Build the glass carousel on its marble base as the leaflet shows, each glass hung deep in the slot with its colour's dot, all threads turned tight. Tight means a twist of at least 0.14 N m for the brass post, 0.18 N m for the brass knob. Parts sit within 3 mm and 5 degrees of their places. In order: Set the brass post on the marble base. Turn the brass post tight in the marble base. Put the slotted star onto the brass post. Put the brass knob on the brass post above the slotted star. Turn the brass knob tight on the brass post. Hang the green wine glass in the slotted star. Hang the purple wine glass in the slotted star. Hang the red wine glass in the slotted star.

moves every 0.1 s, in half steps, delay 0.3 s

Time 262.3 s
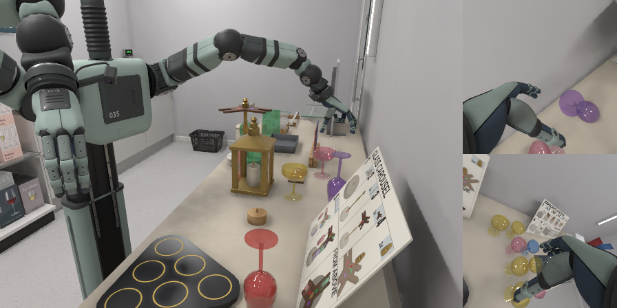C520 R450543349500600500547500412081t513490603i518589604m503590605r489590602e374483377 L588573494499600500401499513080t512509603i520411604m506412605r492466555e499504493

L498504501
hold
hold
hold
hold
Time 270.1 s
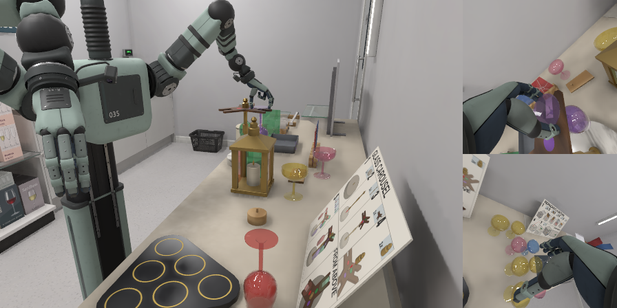C520 R450543349500600500547500412081t513490603i518589604m503590605r489590602e374483377 L529563569500600500400500506059t513495605i520424605m506424605r492464548e492478526

Lt500494500m500503500
Lt500498500i500501500m500501500
L498498501t500501500i500499500m500499500
hold
Lt500501500i500499500m500499500
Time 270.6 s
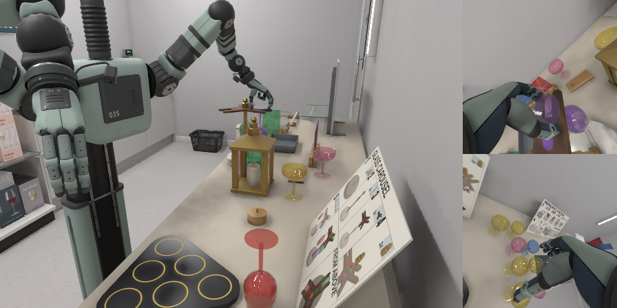C520 R450543349500600500547500412081t513490603i518589604m503590605r489590602e374483377 L529563569500600500400500506059t513496604i520424605m506424605r492464548e492478526

Lt500501500i500499500m500498500
Lt500504500i500496500m500496500r500501501
Lt500507500i500494500m500493500r500501504
Lt500508500i500493500m500493500r500501505
Li500496500m500496500r500501505
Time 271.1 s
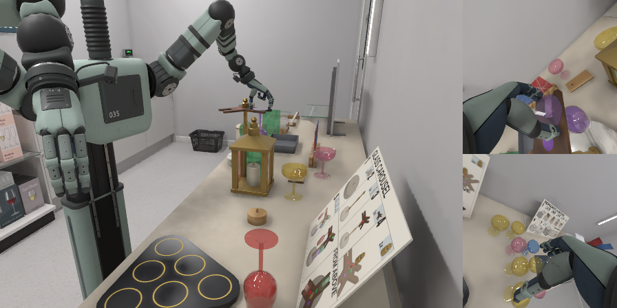C520 R450543349500600500547500412081t513490603i518589604m503590605r489590602e374483377 L529563569500600500400500506062t513497604i520422605m506422605r492464548e492478526

Lm500499500
Lr500500502
hold
hold
hold
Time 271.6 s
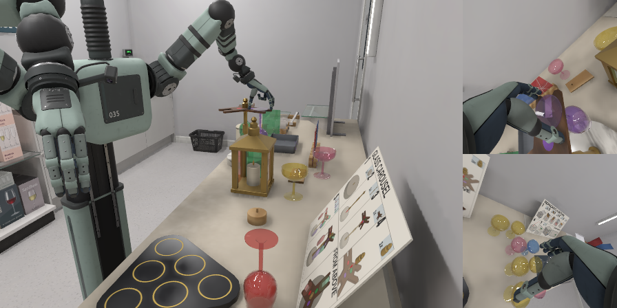C520 R450543349500600500547500412081t513490603i518589604m503590605r489590602e374483377 L529563569500600500400500506078t512506604i520415605m506415605r492466554e492478526

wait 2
Ri501500500r500493501
Rm501500500r500468497
Ri502500500m502500500r501447476
Rr502454458
Rr502475461
Rr501494477
hold
Rr500500495
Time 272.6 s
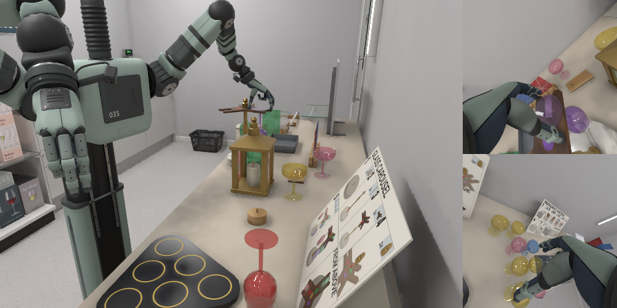C520 R450543349500600500547500412081t513490603i519589604m505590605r491539581e374483377 L529563569500600500400500506078t512506604i520415605m506415605r492466555e492478526

R508504504t500501500i500499500m500499500r500501496 L496490501
R523510511500502500500 L496478501
R544518519500506500500 L498464501
R565524525500508500500 L500450500e466468492
R578530531500508500500 L504438501
